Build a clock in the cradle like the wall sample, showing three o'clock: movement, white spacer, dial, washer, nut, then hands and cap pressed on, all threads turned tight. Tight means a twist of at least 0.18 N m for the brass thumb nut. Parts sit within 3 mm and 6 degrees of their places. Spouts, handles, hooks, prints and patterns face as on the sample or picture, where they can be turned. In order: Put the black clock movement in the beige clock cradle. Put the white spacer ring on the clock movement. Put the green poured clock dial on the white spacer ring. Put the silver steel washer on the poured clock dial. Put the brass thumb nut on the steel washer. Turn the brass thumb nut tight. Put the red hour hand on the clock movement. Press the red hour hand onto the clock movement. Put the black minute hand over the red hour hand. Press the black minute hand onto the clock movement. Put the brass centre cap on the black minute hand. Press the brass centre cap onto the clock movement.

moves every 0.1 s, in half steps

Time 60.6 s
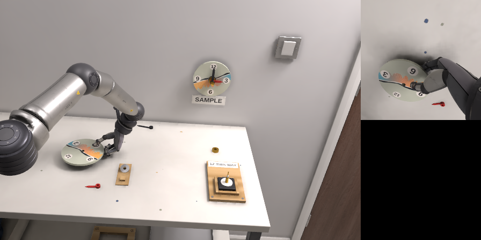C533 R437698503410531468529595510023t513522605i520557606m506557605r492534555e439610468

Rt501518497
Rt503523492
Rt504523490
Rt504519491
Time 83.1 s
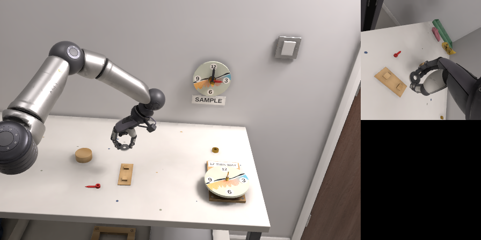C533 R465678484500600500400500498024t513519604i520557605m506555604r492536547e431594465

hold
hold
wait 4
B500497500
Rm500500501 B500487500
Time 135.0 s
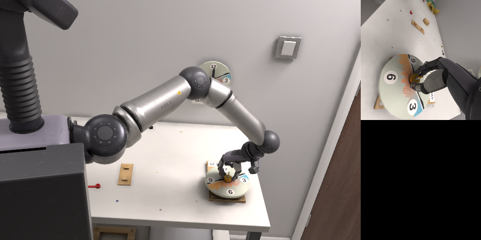C533 R553692468500600500414500552022t513520605i520555606m506555606r492534555e516604460

R499498499499506499500t501507498i500497499m500497498r500500499
R500498500500508500500t501512498i499496499m500496498r500500497
R497498500500514500500t501512497i499495499
R497498500500532500500i499494498m499495498
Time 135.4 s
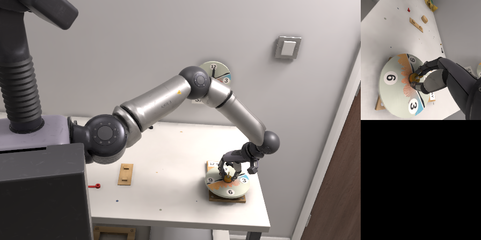C533 R553692468500600500417500556019t512523604i520556605m506555605r492534553e515604460

R497498500500554500500t501511497i499493498m499494498r500500498e497480494
R499498501500586500500r500500498
R499498501500612500500r500500498
R500498500500632500500
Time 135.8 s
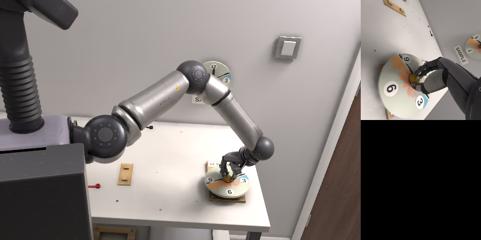C533 R553692468500600500451500587018t512523604i520555605m505553605r492534551e514600459

R500498500500640500500r500500498e466446505
R500498500500642500500
R499498499500642500500
R499498499500642500500t503512497m500497499r500501498
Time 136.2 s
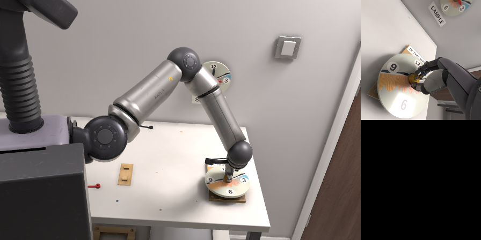C533 R553692468500600500526500596018t511522604i520554605m505552605r492534549e508591461

R499500499500642500500
R499500499499642499500
R497500500500642500500
R497500500500644500500r499501499
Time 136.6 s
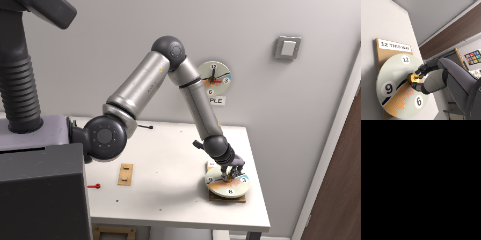C533 R554692467500600500586500550018t511522604i520554605m505552605r492535547e498586465

R497500500500644500500
R496502501500644500500t503510498i499496499m500499500
R496502501500642500500t503508498i500498499m500501500r500500501
R496502504500642500500
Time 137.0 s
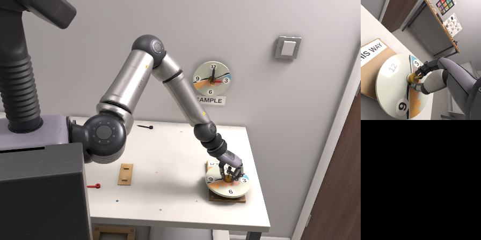C533 R553692467500600500597500474018t511522604i520554605m505552605r491536547e484590474

R496502504500642500500t503509498i500498500r501499503e465566542
R496504504500642500500m500498499
R497502503500642500500t504510498i499497500m500497499r500500501
R497502503499642499500t505511498i499496499
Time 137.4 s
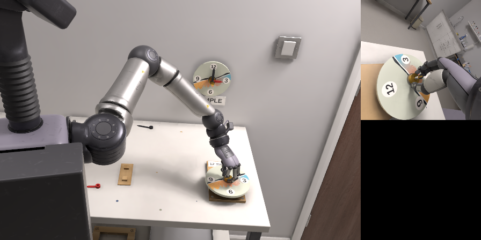C533 R553692467500600500550501414018t511522604i520554605m505552604r492535549e481599480

R500502503499642499500t505513497i499495498m500497499r500501499
R501500501499642499500r500501498
R501500501500638500500
R503500500500622500500
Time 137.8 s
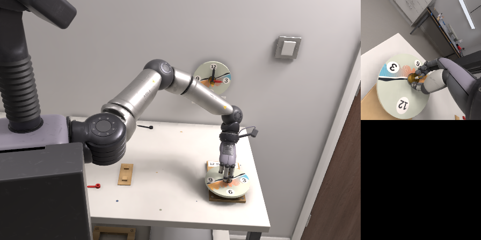C533 R552692468500600500476501403018t511523604i520554605m505552604r492536547e491609479

R504500499499600501500
R503500497499566501500
R503500497
hold
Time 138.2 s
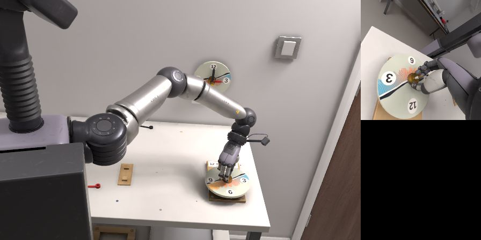C533 R552692468500600500443500418017t510523604i520554605m505552604r492536547e500612475

Rt507512497m500496498
hold
Rt506507499i499497500m500498500
Rt504505499r500500501
R504500496499496499500t501502500i500499500m500499500r500500501
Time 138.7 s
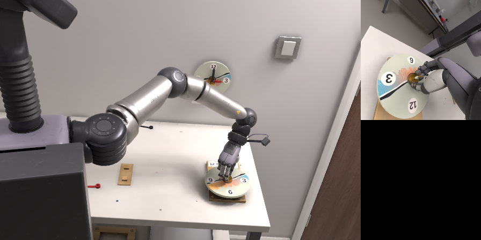C533 R552692468499600500442500418018t511523604i520555605m505553605r492536548e501613475

R504500496499490499500t500499500i500500499m500500499r500500499
R503500497499472499500t500498500i500502500m500502500r500500499
R503502497501450499500t500497500i500503500m500504500
R501500499501420499500t501497500i500504500m500504500
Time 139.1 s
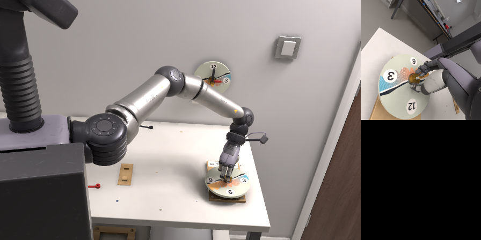C533 R553692467500600500456500410024t511520604i520557605m505556605r492536547e498612476

R500500497500394500500i500502500
R499498499500378500500
R499498499500370500500e425452517
R500498500499368499500i500501500m500502500r500499504
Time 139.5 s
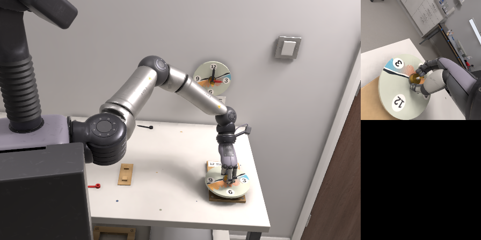C533 R553693467500600501519501402027t511518604i520559605m505557604r492536547e487607480

R500498500499370499500t501500500m500503501
R500498500499386499500r500499504
R499498501500406500500i500501500r500499504
R499498501500440500500r500499504
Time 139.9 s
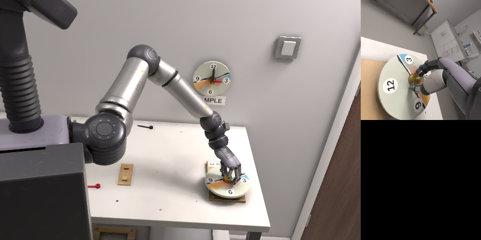C533 R553693467500600500572500430029t512518604i520560605m505560605r492534553e480599480

R499498501500468500500
Rr500500502
Rr500500501
hold
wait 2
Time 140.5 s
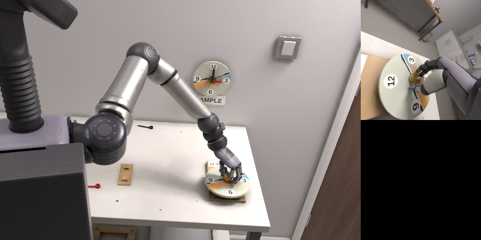C533 R553692468500600500578500437029t512518604i520560605m505560605r492534555e479597479

R497500497500492500500t501505500i500495500m500495500
R497500497500484500500
Rt500505500i500495500m500495500
R497498497t500499500i500495500m500495500
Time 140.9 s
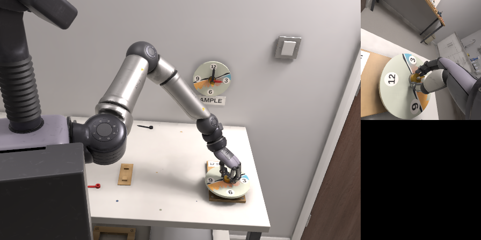C533 R553693467500600500582500442022t513521605i520556605m505556606r492534555e479596479

R497498497500500500500i500495500m500499500
R497498497500504500500t500507498i499498499m500497498
R499498499500508500500t501521494i499495498m500493496r500500498
R499498499500510500500t502524492i499493497m500491496
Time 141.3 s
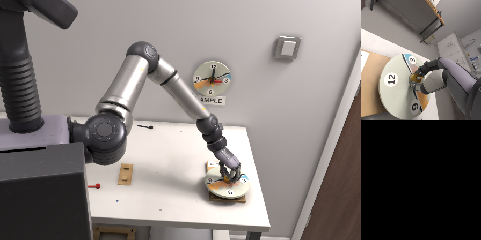C533 R553693467500600500581500441019t513523604i520554605m505555605r492534554e479596479

R499498499500518500500t501521493i499492497r500500498
R499498499501528499500i498491497m500490496r500500498
R499498499501542499500r500500498
R497498497500552500500r500500498
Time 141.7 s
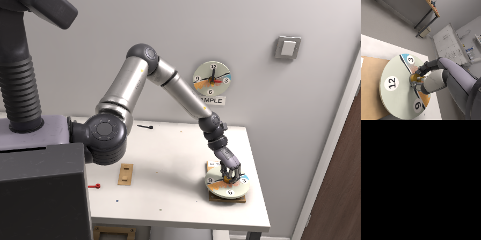C533 R553693467500600500570500429018t511523604i520553605m506555605r492534552e479598480

R497498497500560500500
R497498497500562500500t505521493m499488496r500500498
R497498497500556500500t506524491i499490497m499487495r500500498
R497498497500546500500t507527489i499489496m499485493r500500498
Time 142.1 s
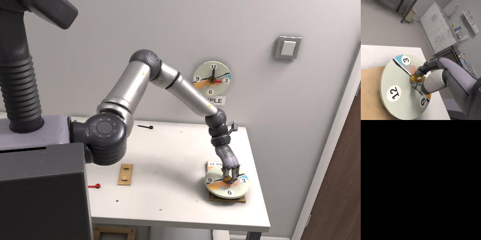C533 R553693467500600500544500410017t510524604i520552605m506555605r492534549e481603481

R497498497500532500500t507528489i498489496m498484493r500501498
hold
Rt508528489
hold
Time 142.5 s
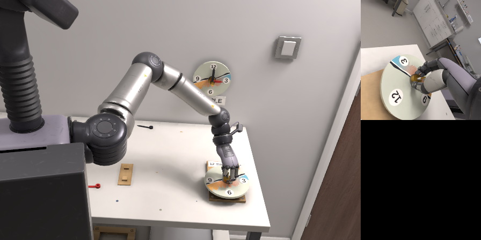C533 R553693467500600500534500406017t511524604i520552604m504555605r492535548e483605481

Rr500501499
hold
hold
R496498499500496500500t503515495i499495498m501492497
R496498499500492500500t499500500i500499500m500499500r500499501
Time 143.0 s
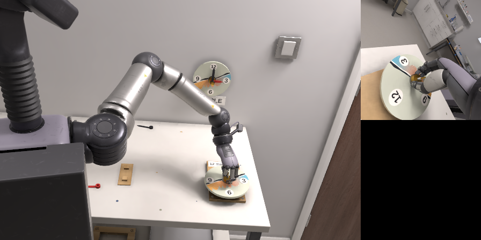C533 R553693467500600500534500406017t513524604i520552604m504555605r492536547e483605481

R497498497500472500500t499499500i500501500m500502500e494484497
R499498499500448500500t499498500i500502500m499503500
R499498499500414500500t500498500i500504500m499504500
R499498499500390500500t500496500i500506500m500505500r500500502
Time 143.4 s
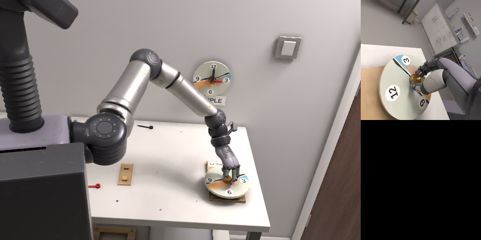C533 R553693467500600500555500416024t513520605i520555605m504558605r492535548e481601481

R497498500500390500500t499496500m501503500r500499504
R497498500500404500500r500499505
R496498501500436500500t500499500i500502501r500499505
Rt500501500m501500500
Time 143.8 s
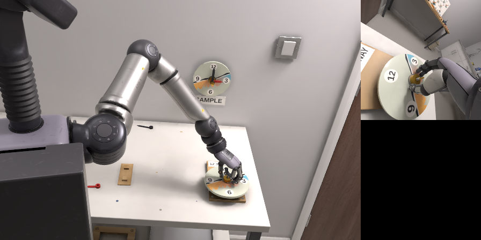C533 R553693467500600500590500456032t512516605i520560605m504561605r492534553e480594478

Rr500500502
hold
hold
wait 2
R497498497501508499500t500506500i500494500m500495500
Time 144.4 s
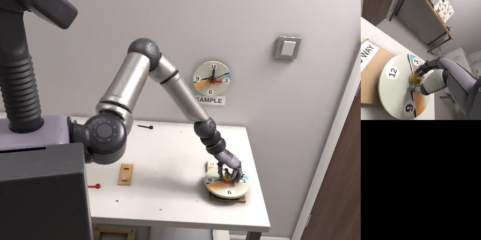C533 R553693467500600500592500462031t513517605i520561606m505561605r492534555e481593477

R497498497501514499500
R497498497500516500500t500505500i500493500m500494500
R497498497500512500500t500500499i500493500m500494500
R499500499500508500500t500501499i500498499m500499499
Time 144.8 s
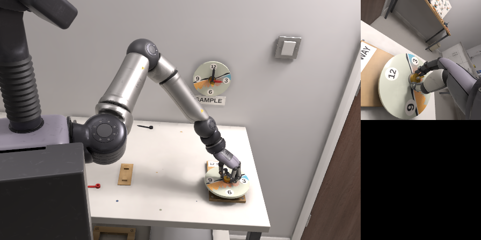C533 R553693467500600500589500455022t513521605i520554606m505555606r492534555e480594478

R499500499500506500500t501514496i499494497m500495497r500500499
R497500500500508500500t503526492i498490496m499491496r500500498
R497498497500512500500t504532487i498485495m499487494
R497498497500520500500m499486494r500500498
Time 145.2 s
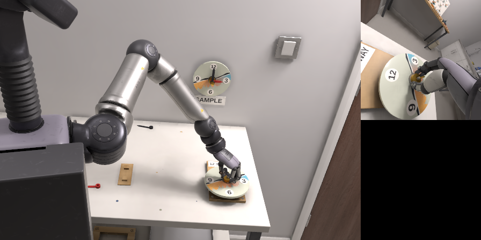C533 R552693467500600500587500451018t512523604i520553605m505555605r492534553e480595478

R499498496500528500500r500500498
R500498497500540500500t503526490i496486495m500487495r500500498
R500498497500552500500t503520493i497489496m501490496r500500498
R497498497500562500500t505523491i497488495m501489495r500500498e506528509
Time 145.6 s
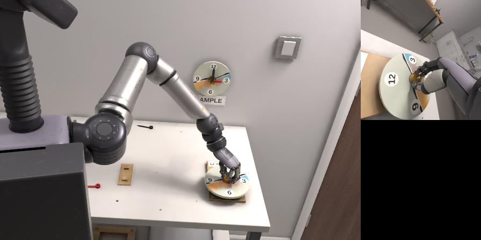C533 R553693467500600500577500436017t510524604i521553605m504554605r492534551e479597480

R497498497500564500500t507526489i497486495m500487494r500500498
R496498496500558500500t508529487i496486494m499485493r500500498
R496498496500546500500t509529488r500501498
R496498496500530500500t510529488i496485494
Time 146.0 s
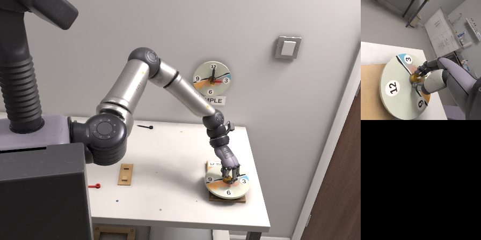C533 R553693467500600500553500415017t508525604i521553605m505555605r492534549e480601481

Rr500501499
hold
hold
Rt512529487r500501499
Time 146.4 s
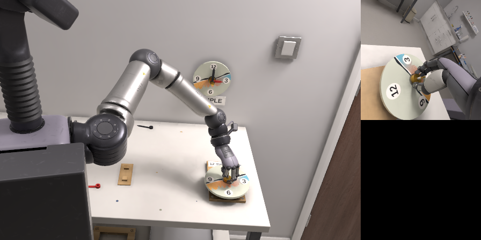C533 R553693467500600500547500412017t508524604i521553605m504555605r492535548e481602481

hold
hold
R496500496500500500500t506515496i498492498m500492497
R496500496500494500500t499500500i500499500m500499500r500499501
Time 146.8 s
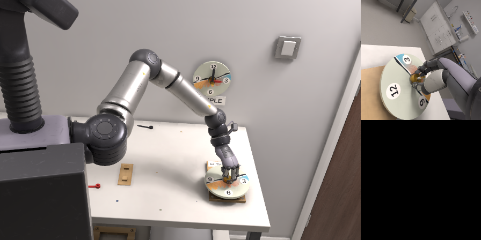C533 R553693467500600500547500412017t509524604i521553605m504555605r492536547e481602481

R497500497500478500500t499499500i500501500m500501500
R497500497500460500500t500498500i500502500m500503500
R499498499500446500500t500498499i500503499m500505500
R499498499500444500500t501495500i499506500m500506500r500500502
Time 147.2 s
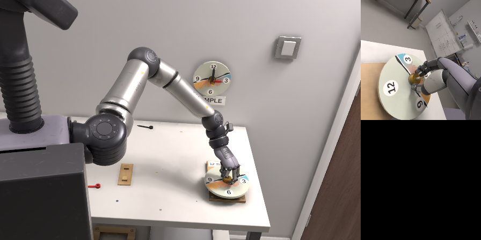C533 R552693467500600500561500421024t508520604i521556605m504558605r492535548e479600481

R497498500500458500500t503496500m500504500r500499504
Rt504498500m501502500r500499505
Rt503500500r500499505
hold
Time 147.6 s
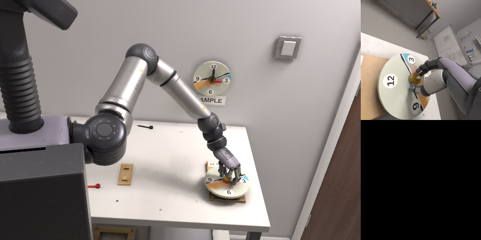C533 R552693467500600500574500433032t512517604i520561605m505561605r492534553e479598480

Rr500500502
hold
Rr500500501
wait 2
Rt501504501i500495500m500495500
R499498499500504500500
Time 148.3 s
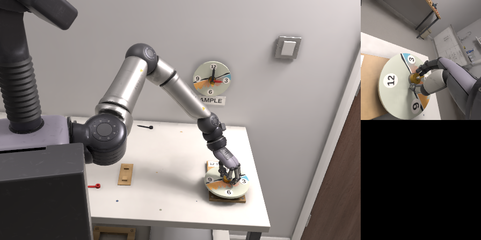C533 R552693467500600500574500433027t512519604i520559606m505559605r492534555e479598480

Rt500504500i500494500m500495500
R499498499500506500500t500505500i500494500m500495500
Rt500501500i500496500m500495500
R499498499500506500500t500502500i499498500m500499500
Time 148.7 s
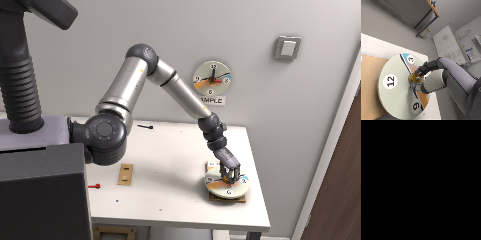C533 R552693467500600500572500431022t512520605i521555606m505555606r492534555e479598480

R499498499500508500500t501514496i498493497m500495497r500500499
R499498499500512500500t503526491i498488496m499490495r500500497
R499498499500518500500t504532486i498484494m499486493
R497498497500528500500
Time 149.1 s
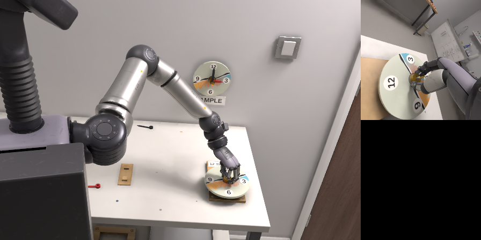C533 R552693467500600500567500426018t512524604i521554605m505554605r492534553e479599480

R497498497501542499500t504531486i497483493m500485493r500500498
R497498497500552500500t503523491i497487495m500488495r500500498
R497498497500560500500t504521493i497488496m500489496r500500498
R497498497500562500500t506522492r500500498
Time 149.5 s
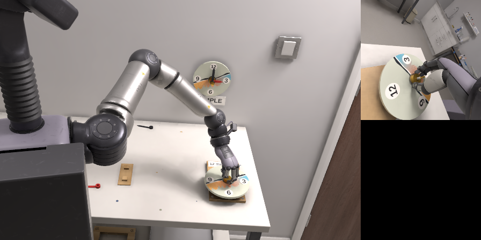C533 R552693467500600500545500411017t508524604i521553605m506554605r492534551e480603481

R497498497500558500500t509525491i497487496m499487495r500500498
R497498497500548500500t509524492m499489496r500501498
R499498499500530500500m499490496r500501498
Rt510527489i496485494m499489495
